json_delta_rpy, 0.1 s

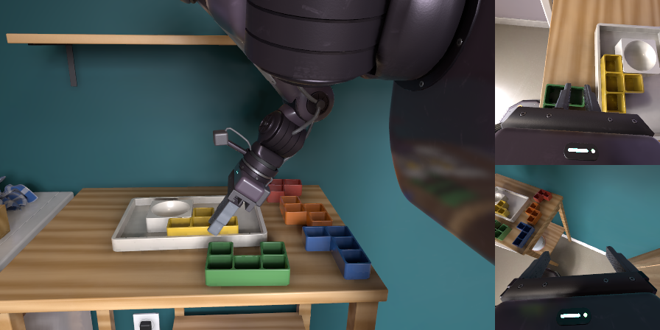R 366 -358 325, 62 28 -73, 44 -90 3, 110. L 429 288 84, 4 57 -82, 100 -8 0, 24. Camera -212 307 405, 95 -11 -31, -12 -99 1

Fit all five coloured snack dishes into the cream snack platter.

{"left": {"position": {"x": -5.9, "y": -1.2, "z": -5.5}, "rotation": {"roll": -0.1, "pitch": 0.1, "yaw": -0.2}}}
